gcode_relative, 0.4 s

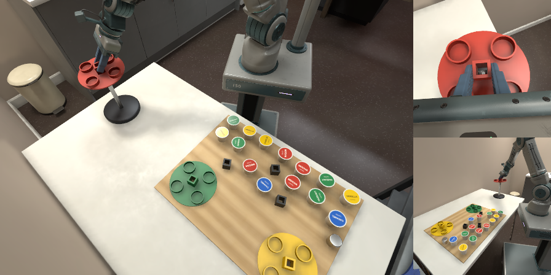R 350 -532 241, 38 -47 -80, -72 -70 6, 27. Base. Camera 862 5 743, -52 -16 -84, -26 97 -3

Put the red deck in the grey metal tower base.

G91 G1 X-4.3 Y-0.3 Z-11.0 A0.2 B-2.2 C-0.1 S17.4
